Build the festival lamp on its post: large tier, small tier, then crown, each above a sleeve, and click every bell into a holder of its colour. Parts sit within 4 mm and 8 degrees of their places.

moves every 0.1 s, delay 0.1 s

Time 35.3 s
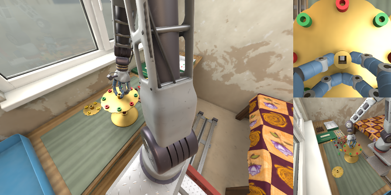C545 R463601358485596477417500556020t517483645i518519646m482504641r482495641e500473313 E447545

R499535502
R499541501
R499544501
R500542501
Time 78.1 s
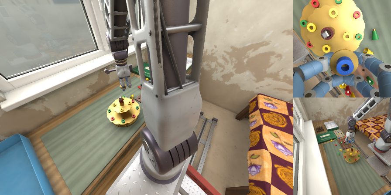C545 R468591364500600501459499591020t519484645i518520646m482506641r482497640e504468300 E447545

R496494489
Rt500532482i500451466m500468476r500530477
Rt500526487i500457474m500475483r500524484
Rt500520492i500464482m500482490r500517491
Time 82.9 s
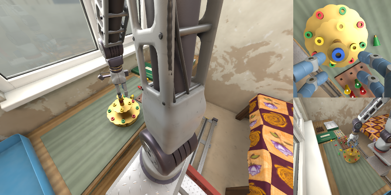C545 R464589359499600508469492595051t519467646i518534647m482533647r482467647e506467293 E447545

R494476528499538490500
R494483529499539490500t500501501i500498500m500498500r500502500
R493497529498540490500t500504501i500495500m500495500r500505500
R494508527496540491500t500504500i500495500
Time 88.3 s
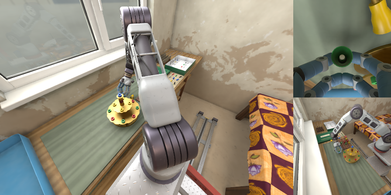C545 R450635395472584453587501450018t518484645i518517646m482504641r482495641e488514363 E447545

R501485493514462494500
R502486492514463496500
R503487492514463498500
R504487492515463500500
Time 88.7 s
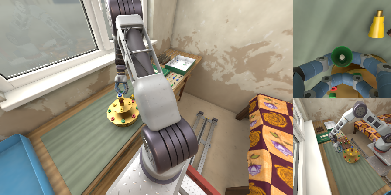C545 R451630393497592461600501494018t518484645i518517646m482504641r482495641e482508356 E447545

R504488492515462502500
R505489493514463504500
R506490494513463506500
R506489495512463508500
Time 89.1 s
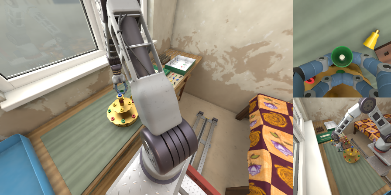C545 R454625391508598483589500546018t518484645i518517646m482504641r482495641e480498344 E447545

R506489495511463510500
R506490496510463511500
R506491496509463512500
R505492497507465512500
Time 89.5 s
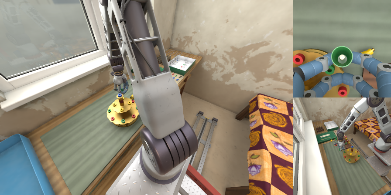C545 R456621389496600502548500588018t518484645i518517646m482504641r482495641e487486334 E447545

R504492498505467512500
R503492498503468512500t501539475i499448460
R503492498501468513500i499448460
R502492498500467513500i499448460
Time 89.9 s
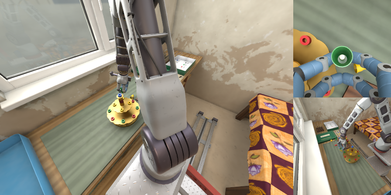C545 R457617388478597501505500600018t518484645i518517646m482504641r482495641e494483332 E447545

R501492498498465514500i499447460
R500492496497463514500i499447460
R499493495495462515500i499447460
R498495493493463514500i499447459
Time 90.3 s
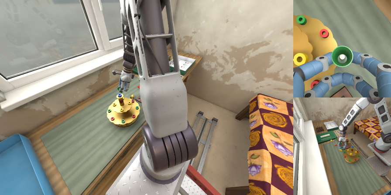C545 R456614386463591482456500590018t519484645i518518646m482504641r482495641e498486338 E447545

R498500491492465512500i499447459
R498503490492470509500i499447459
R498506492494478506500i499447459
R499505495496486504500i499447459
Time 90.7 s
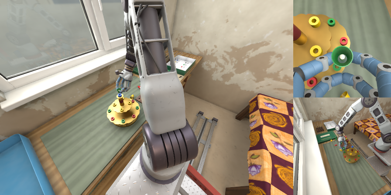C545 R456614382464583457423500564018t519484645i518518646m482504641r482495641e496493347 E447545

R500503497i499447459
R500501499499498500500i499447459
Ri499447459
hold
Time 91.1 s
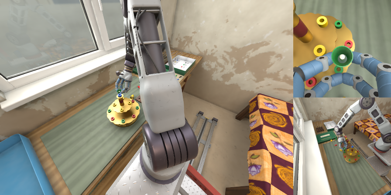C545 R456615381466582453419500559018t519484645i518518646m482504641r482495641e495495348 E447545

R502502501
R506510502
R509516503
R510518503
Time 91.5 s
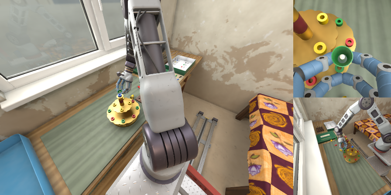C545 R458619382466582453419500559018t519484645i518518646m482504641r482495641e496497350 E447545

R508515503
R504512501
R501510500
R500510500
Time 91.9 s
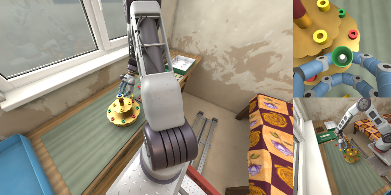C545 R460624382466582453419500559018t519484645i518518646m482504641r482495641e496500354 E447545

R500510500
R500507500
R500504500
hold
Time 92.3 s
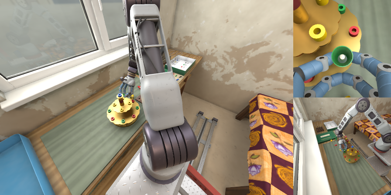C545 R460627382466582453419500559018t519484645i518518646m482504641r482495641e496502355 E447545

hold
hold
R500504500
R500508500
R500510500
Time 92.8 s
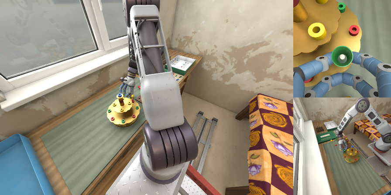C545 R460629382466582453419500559018t519484645i518518646m482504641r482495641e496503356 E447545

R500510500
R500510500
R500511500
hold
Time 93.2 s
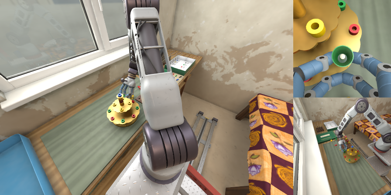C545 R460629383465581452419500559017t520485645i518518645m482504641r482495641e496504357 E447545

hold
R499509499
hold
R499508500t499530483i500456473m500469478r500531478
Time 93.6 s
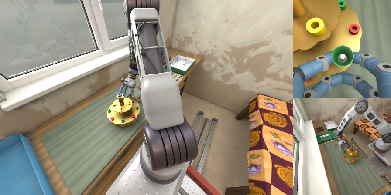C545 R460630383465581452419500559017t520485645i518518645m482504641r482495641e496504357 E447545

R499504501t500511496i500483494m500488494r500512494
R499500502t500499500i500500501m500499500r500501500
R499500502m500500499r500500499
Ri500501500m500500499r500500499
Rt500501499m500500499r500500499
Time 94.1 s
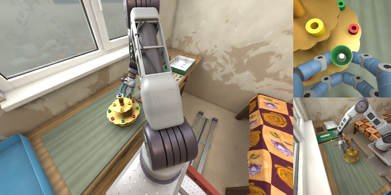C545 R460629383466581453419500559022t520481646i518519647m482506642r482493642e496504357 E447545

Rt500499499i500503499m500502500r500498500
Rt499494500i500507500m500510502r500490502
Rt498493500m500514503r500486503
Rt498494501i500504501m500514504r500486504
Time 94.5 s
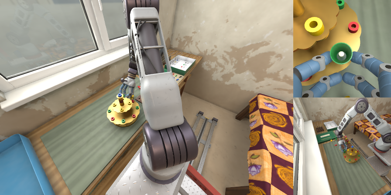C545 R460630383466582453419500559026t520479645i518521646m482509642r482491642e496504357 E447545

R501498501t499498501m500510503r500490503
R503493504501499500500t500501501m500506502r500493502
R506488509503498499500m500504501r500495502
R509485516512493495500r500498501
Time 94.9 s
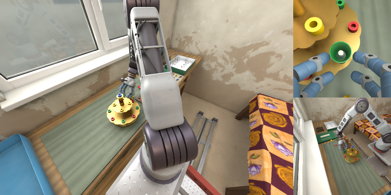C545 R461628384467582454419500558035t518474646i518525647m482523646r482476646e496502356 E447545

R512485522521487490500
R512487526527482487500
R512492528528479487500
R511496528529476487500
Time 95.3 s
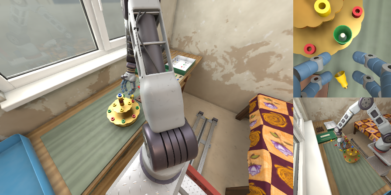C545 R466623394485596476409496541034t519475646i518525647m482525646r482475647e494493346 E447545

R512498527529474488500
R512500526528472490500
R513502526526471492500
R511503524523473495500
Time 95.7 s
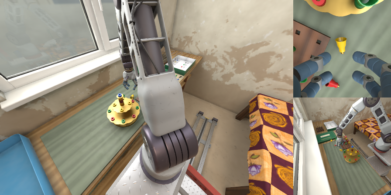C545 R471622406502599513400501504034t519475646i518525647m482525646r482475647e493489340 E447545

R511504521519476498500
R512505520517478500500
R516509526517475503500
R520512531517471507500
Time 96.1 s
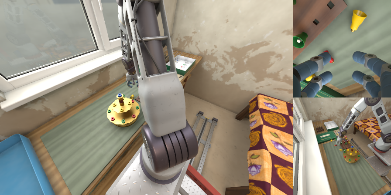C545 R475623415497593536403506475034t519475646i518525647m482525646r482475647e495488340 E447545

R522516533514472509500
R520519530510475511500
R515522521505481509500
R509520510502487507500
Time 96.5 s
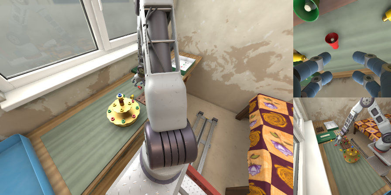C545 R483630429467582547421503439034t519475646i518525647m482525646r482475647e509498354 E447545

R503513504501493504500
hold
hold
hold
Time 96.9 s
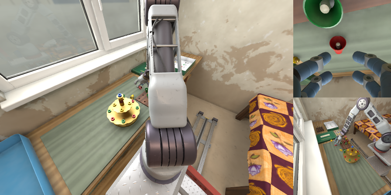C545 R484635431459580544426500432034t519475646i518525647m482525646r482475647e512502358 E447545

R501504502500501499500
R502509505
R500516507500502500500
R498520507500502500500t500501500i500498500m500499500r500502500
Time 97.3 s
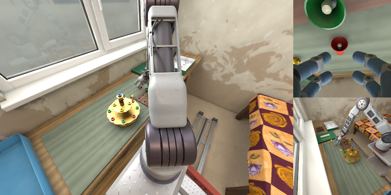C545 R484637432460580545426500433034t519475646i518525647m482525646r482475647e512505360 E447545

R497518506t500505500i500494500m500495500r500506500
R498512504t500508500m500492500
R499506502t500505500i500494500r500506500
Rt500505500i500494500m500495500r500506500
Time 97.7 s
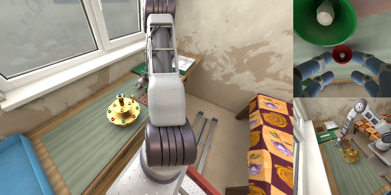C545 R483643434461580545425500434026t519479646i518521647m482522647r482479647e511509363 E447545

Rt500501500i500499500m500498500r500503500
Rt500516494i500477490m500479491r500522490
Rt500530483i500458473m500460475r500540474
Rt500538475i500449460m500454463r500546463
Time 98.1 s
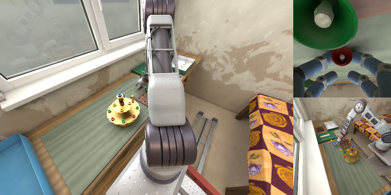C545 R483644434461580545425500434020t519482646i518518647m482508643r482492643e511509364 E447545

Rt500535478i500452466m500466474r500533474
Rt500535479r500533475
Ri500451465m500466475r500534475
Rt500535478i500450464m500465474r500534474
R500498500t500537477i500448462m500464472r500536472
R500491500t500538475i500447459m500462469r500537469
